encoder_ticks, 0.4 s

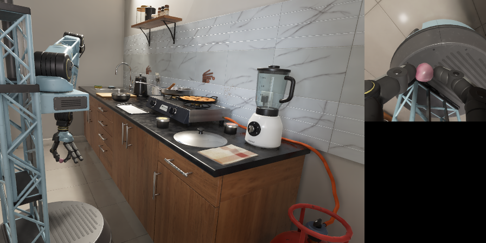R joints -60 68 7 135 13 -15 99, 160 294 555, -11 -9 -99, 67 -75 0, 24, tips 0 -25 176, 30 110 169, 0 22 178, -30 108 169. Torso joints 480. Base. Camera -248 -1168 1157, 68 69 -23, 72 -69 7
1369,2820,2128,3581,2198,1874,3169,24,0,-25,176,30,110,169,0,22,178,-30,108,169,480,0,0,2048

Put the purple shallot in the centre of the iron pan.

1347,2656,2071,3560,2184,2068,3113,9,0,-21,175,30,116,164,0,15,177,-30,108,169,480,0,0,2048
